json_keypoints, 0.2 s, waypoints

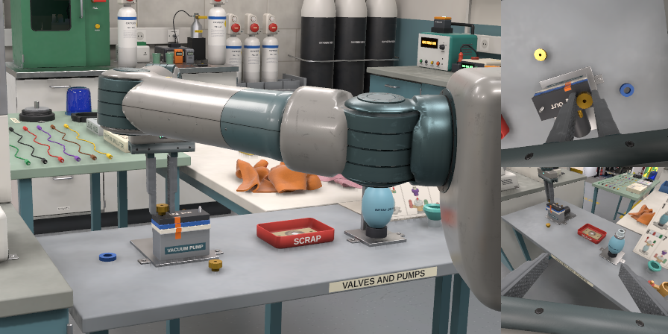R 535 -60 275, 44 74 -51, 85 -53 -3, 128. L 643 588 114, 0 0 -100, -28 96 0, 26. Base. Camera -1016 413 568, 98 0 -22, 0 -100 2
{"right": {"points": [482.3, -149.1, 337.0, 471.9, -21.6, 277.9, 597.6, -99.4, 273.0]}, "left": {"points": [642.7, 588.5, 234.2, 636.1, 610.6, 114.2, 649.2, 566.1, 114.2]}, "base": [0.0, 0.0, 0.000]}

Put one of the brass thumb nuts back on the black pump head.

{"right": {"points": [483.1, -148.7, 336.9, 472.6, -21.2, 277.7, 598.3, -99.1, 272.7]}, "left": {"points": [644.0, 588.6, 231.5, 635.6, 616.4, 111.4, 652.1, 560.3, 111.5]}, "base": [0.1, 0.1, 0.000]}
